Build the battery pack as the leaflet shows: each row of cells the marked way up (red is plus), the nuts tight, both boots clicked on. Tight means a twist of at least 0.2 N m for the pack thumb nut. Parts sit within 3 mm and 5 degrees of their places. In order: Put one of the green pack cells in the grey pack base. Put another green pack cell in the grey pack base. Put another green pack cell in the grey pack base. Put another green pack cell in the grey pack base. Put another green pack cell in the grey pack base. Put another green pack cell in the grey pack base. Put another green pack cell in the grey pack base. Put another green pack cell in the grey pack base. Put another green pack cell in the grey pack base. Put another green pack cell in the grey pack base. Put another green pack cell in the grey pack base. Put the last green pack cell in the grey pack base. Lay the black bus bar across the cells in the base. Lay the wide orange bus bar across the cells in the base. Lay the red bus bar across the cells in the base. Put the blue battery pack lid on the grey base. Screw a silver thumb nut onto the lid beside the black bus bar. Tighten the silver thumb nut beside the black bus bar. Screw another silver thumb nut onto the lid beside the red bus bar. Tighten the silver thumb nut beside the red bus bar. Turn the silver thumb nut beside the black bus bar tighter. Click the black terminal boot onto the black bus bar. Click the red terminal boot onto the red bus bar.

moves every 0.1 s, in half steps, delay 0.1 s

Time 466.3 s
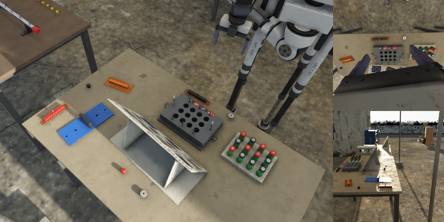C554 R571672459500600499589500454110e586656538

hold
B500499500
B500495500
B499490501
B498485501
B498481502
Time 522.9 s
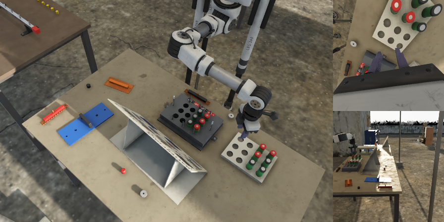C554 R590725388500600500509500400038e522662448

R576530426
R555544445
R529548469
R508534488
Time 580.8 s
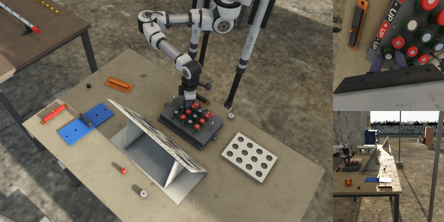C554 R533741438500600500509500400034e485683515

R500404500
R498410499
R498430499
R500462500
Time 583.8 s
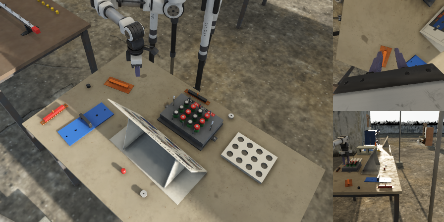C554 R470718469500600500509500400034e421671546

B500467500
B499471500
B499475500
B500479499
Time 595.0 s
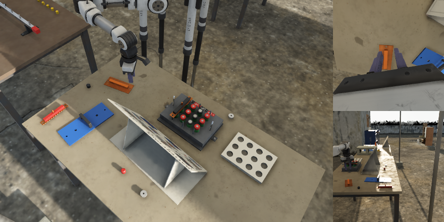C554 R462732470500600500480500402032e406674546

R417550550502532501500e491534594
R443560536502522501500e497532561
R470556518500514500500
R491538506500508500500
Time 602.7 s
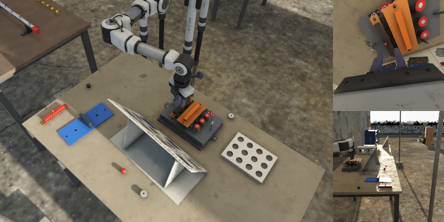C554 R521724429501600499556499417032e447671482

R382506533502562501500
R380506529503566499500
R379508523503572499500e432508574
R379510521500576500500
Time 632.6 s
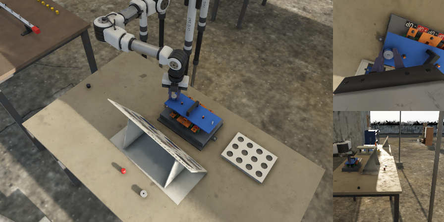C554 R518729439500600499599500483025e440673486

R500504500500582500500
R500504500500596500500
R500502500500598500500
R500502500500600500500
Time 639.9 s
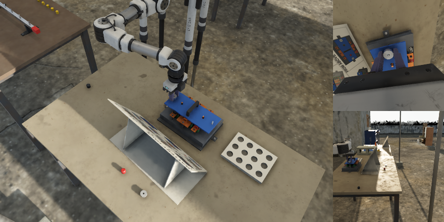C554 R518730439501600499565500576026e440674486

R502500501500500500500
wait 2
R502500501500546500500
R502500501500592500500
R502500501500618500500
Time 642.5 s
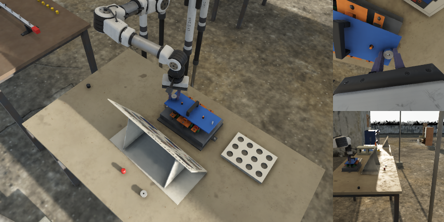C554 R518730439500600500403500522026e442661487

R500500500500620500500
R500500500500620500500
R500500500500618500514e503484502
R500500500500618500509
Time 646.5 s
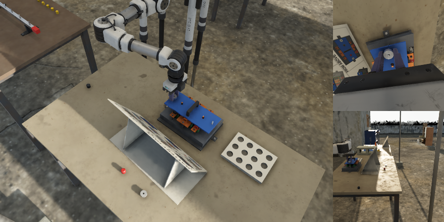C554 R518730439501600500564500576026e440674486

hold
hold
hold
R502500501500546500500
R502500501500592500500
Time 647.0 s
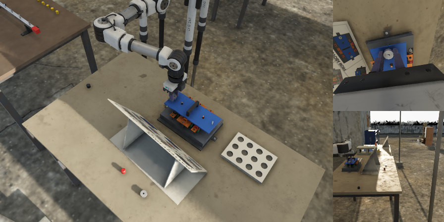C554 R518730439501600499570500572026e440673486

R502500501500618500500e500500500
R502500501500620500500
R502500501500620500500
R502500501500620500500
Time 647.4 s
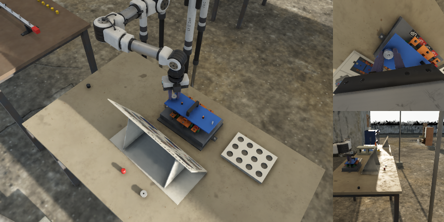C554 R518730439501600499600499507026e440673486

R500500500500620500500
R500500500500618500500
R500500500500618500500
R500500500500620500500
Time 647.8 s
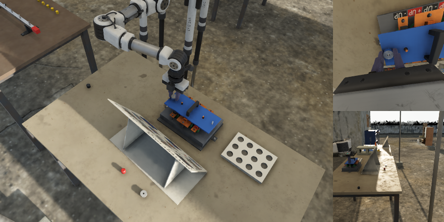C554 R518730439500600499566499424026e440670486

R500500500500620500500
R500500500500620500500
R500500500500620500500
R500500500500620500500e499494502
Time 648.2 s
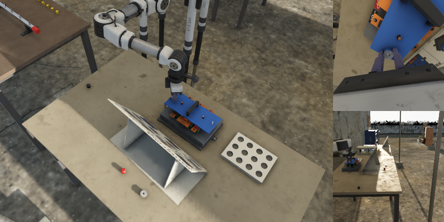C554 R518730439500600500498500400026e441668487

R500500500500620500500
R499500502500620500500
R499500502500618500500
R499500502500618500500
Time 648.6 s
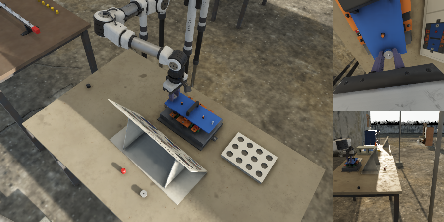C554 R518730439500600500418500442026e441665487

R501500503500620500500
R501500503500620500500
R501500503500620500500
R501500503500620500500
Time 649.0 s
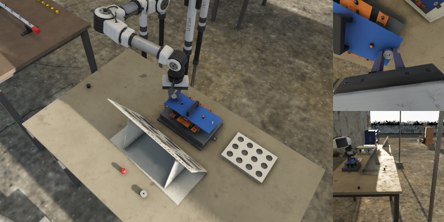C554 R518730439501600500402501522026e441662487

R501500503500620500500e501486503
R501500503500618500500
R501500503500618500500
R501500503500620500515
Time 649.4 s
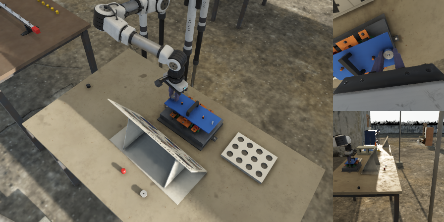C554 R518730439501600500442501581026e442659487

R502500501500620500509
R502500501500612500500
R500500500500576500500
R500500500500536500500
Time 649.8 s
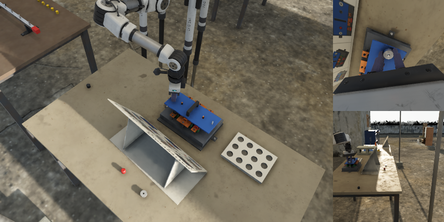C554 R518730439501600500521500598039e444654488

R500500500500500500500
R499500502500474500500
R500500500500436500500
R500500500500404500500
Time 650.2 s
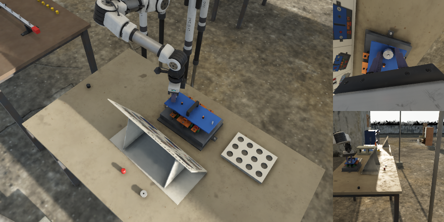C554 R518730439501600500505500600035e443654488

R500500500500386500500e492528497
R500502500500384500500
R500500500500382500500
R500500500500382500500
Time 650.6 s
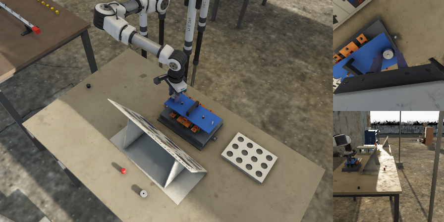C554 R518730439501600500431501573035e442659487

R500500500500382500500
R500500500500382500500
R500500500500382500500
R500500500500382500500
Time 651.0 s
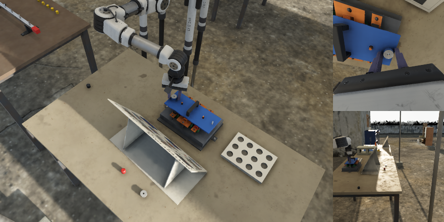C554 R518730439500600500400500499035e441663487

R500500500500382500500
R500500500500382500500
R500500500500382500500
R501500498500382500500
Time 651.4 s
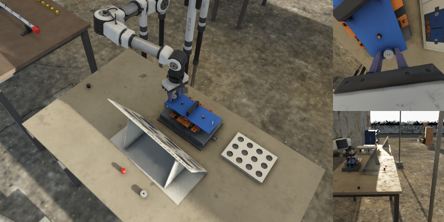C554 R518730439500600500433500426035e441666487

R501500498500382500500
R500500500500382500500
R500500500500382500500e494518501
R500500500500384500500
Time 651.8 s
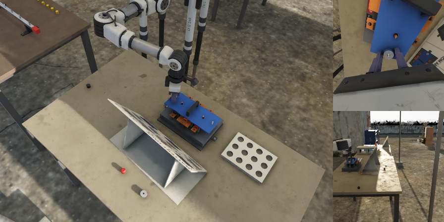C554 R518730439500600499509499400035e440668487

R500502500500384500500
R500500500500382500500
R500500500500382500500
R500500500502382501500
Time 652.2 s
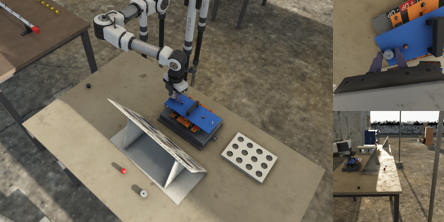C554 R518730439501600499579499438035e440671487

R500500500502382501500
R502500501500382500500
R500500500500382500500
R500500500500382500465
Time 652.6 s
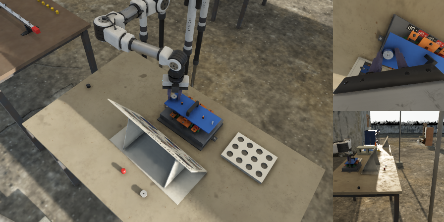C554 R518730439501600500599500516035e440672486

R500500500500382500500e501512498
R500500500500390500500
R500500500500428500500
R500500500500470500500
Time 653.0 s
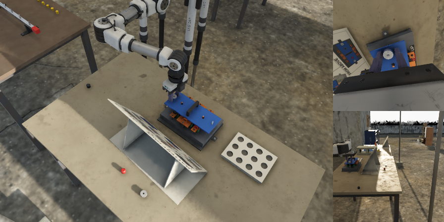C554 R518730439501600500567500574028e440674486

hold
hold
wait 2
R502500501500546500500
R502500501500592500500
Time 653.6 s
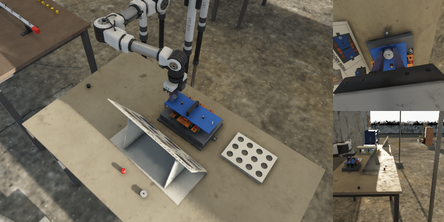C554 R518730439500600500564500577025e440674486

R502500501500618500500
R502500501500620500500
R502500501500620500500e500498500
R502500501500620500500
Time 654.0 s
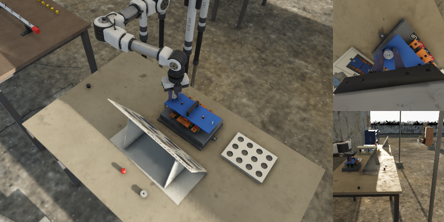C554 R518730439500600500598500518025e440672486

R502500501500620500500
R502500501500622500500
R502500501500622500500
R502500501500620500500
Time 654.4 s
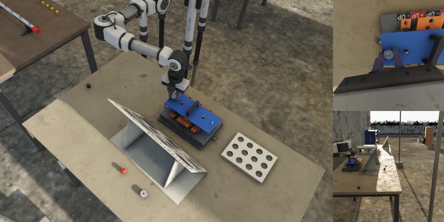C554 R518730439500600500573499431025e440671486

R502500501500620500500
R502500501500620500500
R500500500500620500500e499492502
R500500500500620500500
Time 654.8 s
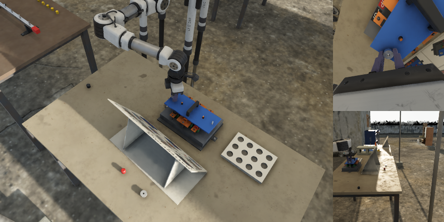C554 R518730439500600500499500400025e441668487

R502500501500620500500
R502500501500620500500
R502500501500620500500
R500500500500620500500
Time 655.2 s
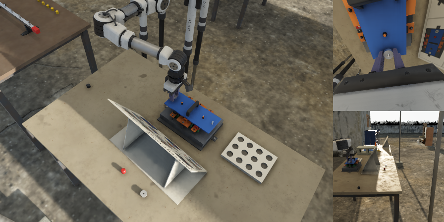C554 R518730439501600500425500434025e441666487

R500500500500620500500
R500500500500620500500e502490501
R502500501500618500500
R502500501500618500500
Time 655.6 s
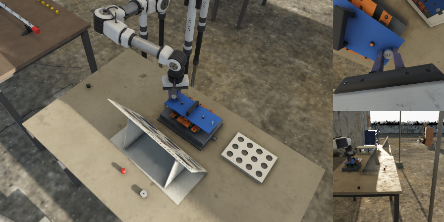C554 R518730439501600500401501512025e441663487

R502500501500620500500
R499500502500620500500
R499500502500620500500
R500500500500618500514
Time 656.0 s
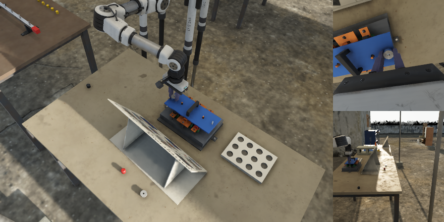C554 R518730439501600500434501575025e442660487

R500500500500618500510
R500500500500612500500e507484500
R500500500500574500500
R500500500500532500500
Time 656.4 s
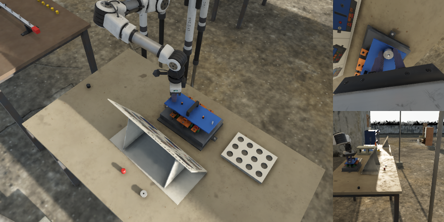C554 R518730439501600500509500600034e443655488

hold
hold
hold
hold
R500474500
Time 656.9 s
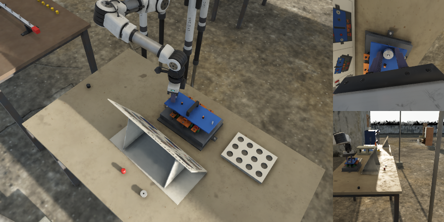C554 R518730439501600500523500597035e443655488

R500446500
R500416500
R500400500
R500388500
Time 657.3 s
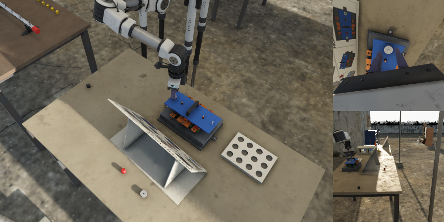C554 R518718439501600499522500597035e443648491

R501390498e505472511
R501408498e502496501
R500434500e502502497
R500464500
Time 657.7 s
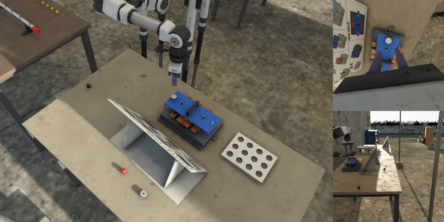C554 R518698439501600499522500597035e444644492

hold
hold
hold
hold
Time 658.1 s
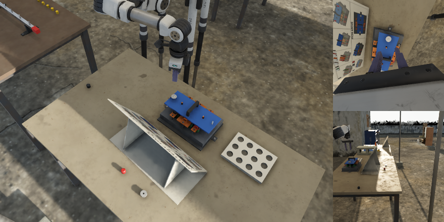C554 R518695439501600500522500597035e444644492

B501502499
B503508496
B506516491
B509525486
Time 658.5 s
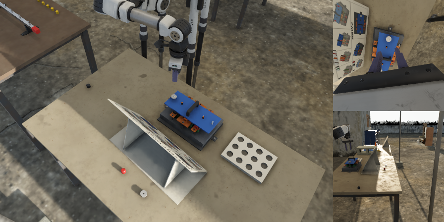C554 R518695438501600499523500597035e445644491

B512532482
B514537480
B515539478
B515540478
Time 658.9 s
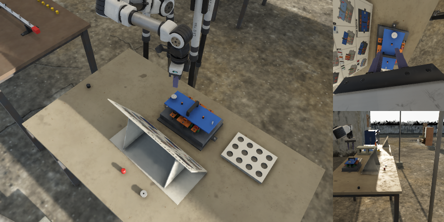C554 R519695429501600500527500596035e448644486

B515538479
B513533482
B510526485
B507519489
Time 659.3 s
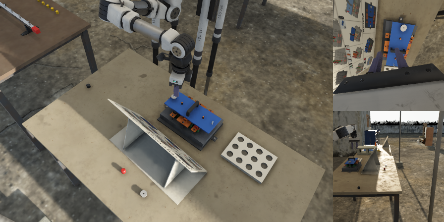C554 R520695416501600500533500594035e452644477

B504510494
B503505497
B508508495
B516517490
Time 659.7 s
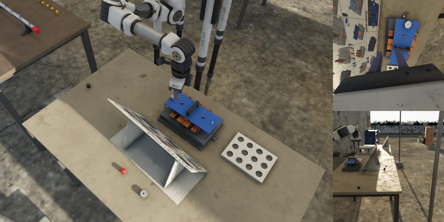C554 R519695413501600500535500594035e453644475

B525527484
B532534481
B536538478
B537539477
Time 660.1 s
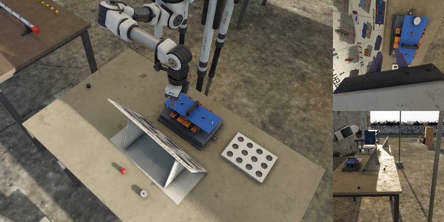C554 R515695400501600499539500592035e451644463

B536537477
B533533480
B527528483
B519521488
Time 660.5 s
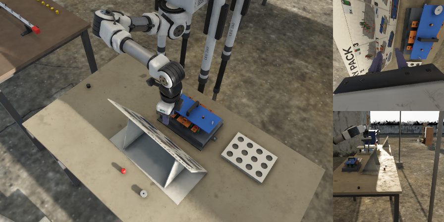C554 R508695382501600500545500590035e448644450

B510512493
hold
hold
hold
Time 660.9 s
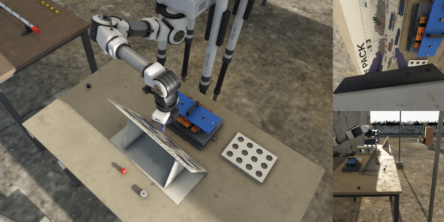C554 R506695377501600500546500589035e448644447

hold
hold
hold
hold
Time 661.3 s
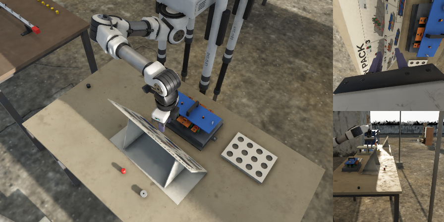C554 R506695378501600499546500589035e448644447

R484494501503478507507
R468488500505456511500
R457480502504444515500
R453478504503442517500
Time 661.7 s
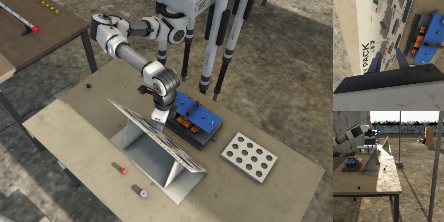C554 R502693378496600501528500596042e448643447

R449474506502442518500
R445472508502442518500
R441472508499442519500
R437472507496442519500
